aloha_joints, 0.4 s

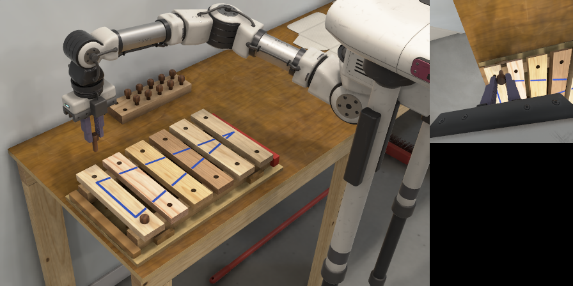R joints -11 101 -87 75 -80 96 -93, 635 456 164, 0 -1 -100, 0 -100 1, 19. Torso joints 614. Base. Camera -292 1008 994, 54 -56 -63, -69 -72 4
[-0.193, 1.762, -1.515, 1.307, -1.401, 1.680, -1.626, 0.18, 0.614, 0.000, 0.000, 0.000]

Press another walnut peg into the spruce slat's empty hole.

[-0.268, 1.746, -1.533, 1.302, -1.411, 1.657, -1.561, 0.00, 0.614, 0.000, 0.000, 0.000]
